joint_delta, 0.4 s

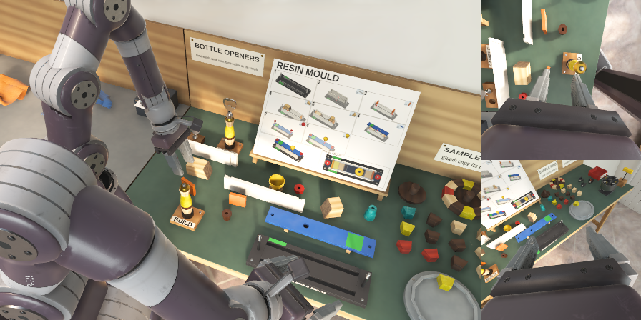R joints 31 -15 19 148 115 39 28, 380 -233 339, 81 18 -55, 24 -97 4, 94. L joints 32 13 18 138 62 19 37, 297 260 175, 18 -23 -96, -77 -64 1, 43. Torso joints 772. Base. Camera 144 -449 961, 28 62 -73, 92 -39 2

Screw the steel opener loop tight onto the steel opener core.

R499500500500501499500500 L560670338390139554754497
